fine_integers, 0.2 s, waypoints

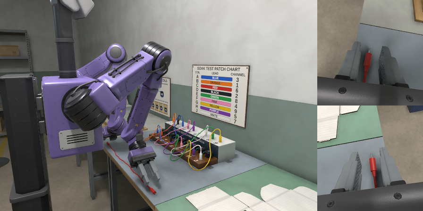R 274 -240 47, 3 -82 -57, -100 -3 -1, 32. L 255 286 49, -4 82 -57, 100 4 0, 32. Base. Camera -32 -890 462, 45 87 -20, 89 -46 -1
27409,-24034,4741,16707,-16285,8751,3240,25456,28619,4884,-16057,-16670,-8320,3203,0,0,0

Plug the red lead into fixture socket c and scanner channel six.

27419,-24031,3727,16733,-16164,8720,1940,25495,28623,3829,-16195,-16670,-8438,1903,1,0,0
